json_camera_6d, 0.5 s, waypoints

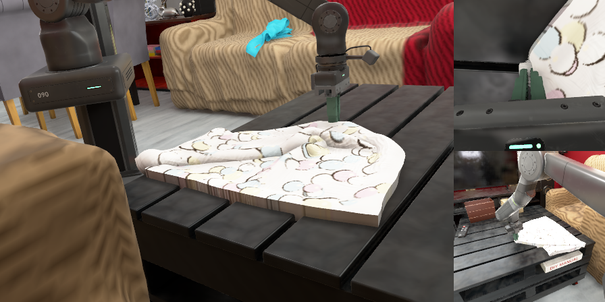R 244 -66 1014, 11 95 29, -49 31 -82, 4. Camera 804, -13 -93 -34
{"arm": {"position": [0.244, -0.066, 1.014], "rotation": [0.864, 0.056, -0.500, -0.491, 0.307, -0.815], "gripper": 0.004}}

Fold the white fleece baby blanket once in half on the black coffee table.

{"arm": {"position": [0.227, -0.113, 0.940], "rotation": [0.881, -0.014, -0.472, -0.452, 0.267, -0.851], "gripper": 0.005}}
